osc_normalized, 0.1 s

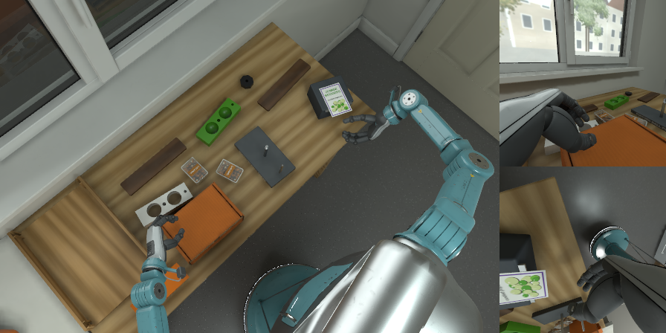R 389 -493 91, 74 63 -24, -49 27 -83, 34, tips 15 22 124, 21 71 125, 4 71 125. L 517 131 134, 4 -71 -70, -97 15 -21, 24, tips 15 -27 125, 21 -66 126, 4 -66 126. Base. Camera 257 155 1319, 20 -25 -95, -69 -72 4

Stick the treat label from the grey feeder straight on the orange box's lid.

[0.004, -0.069, -0.001, -0.064, -0.088, 0.037, 0.29, 0.000, 0.000, 0.000, 0.000, 0.000, 0.000, 0.000, 0.000, 0.000, 0.000, 0.000, 0.000, 0.000, 0.000, 0.000, 0.50, 0.000, 0.000, 0.000, 0.000, 0.000, 0.000, 0.000, 0.000, 0.000, 0.000, 0.000, 0.000]
